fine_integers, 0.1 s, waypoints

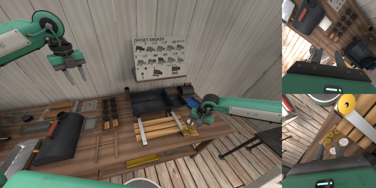R 496 -301 126, 0 0 -100, 45 89 0, 36. L 478 337 436, 0 0 -100, 76 -65 -1, 42. Base. Head 6 41. Camera 138 8 676, 75 8 -66, 10 -99 0
49619,-30060,12625,7198,30563,52,3618,47774,33688,43613,-28472,-13132,31,4212,0,0,0,1032,7154

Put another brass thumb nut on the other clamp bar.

50387,-30975,10276,7936,30352,53,3618,47805,33803,43664,-28376,-13296,-21,4212,55,-3,-10,873,7167
